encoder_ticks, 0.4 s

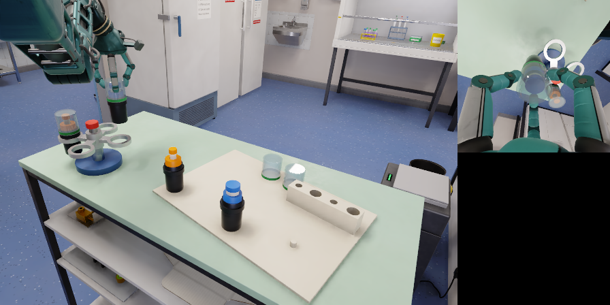R joints -43 52 67 -32 -93 -134, 542 348 244, 0 -1 -100, -97 23 0, 50, tips 0 -32 151, 29 17 151, -30 17 151. Torso joints 829. Base. Camera -122 -372 528, 78 39 -48, 46 -89 3
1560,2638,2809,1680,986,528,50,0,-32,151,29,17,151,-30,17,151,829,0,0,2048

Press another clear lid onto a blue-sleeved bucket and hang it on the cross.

1508,2695,2655,1669,1059,602,35,0,-5,139,-7,-2,131,5,-3,131,829,0,0,2048
